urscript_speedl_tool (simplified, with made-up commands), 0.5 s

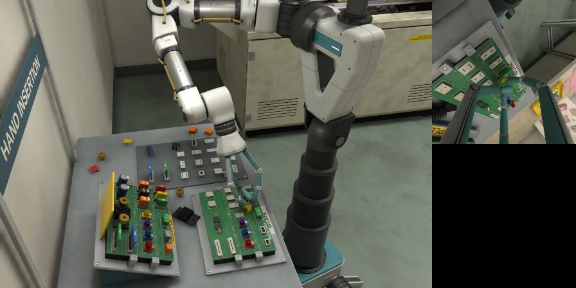R 82 829 808, 28 87 -41, 51 -50 -70, 22, tips 0 17 188, 15 8 199, -15 9 199. Base. Camera 892, 0 61 79, 100 1 0

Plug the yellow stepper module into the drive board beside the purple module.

speedl(in_tool([0.001, -0.006, 0.019, -0.01, 0.01, 0.02]), a=5)
rq_move(223)
set_thumb([0.000, 0.000, 0.000])
set_index([0.000, 0.000, 0.000])
set_middle([0.000, 0.000, 0.000])
set_base([0.000, 0.000, 0.000])
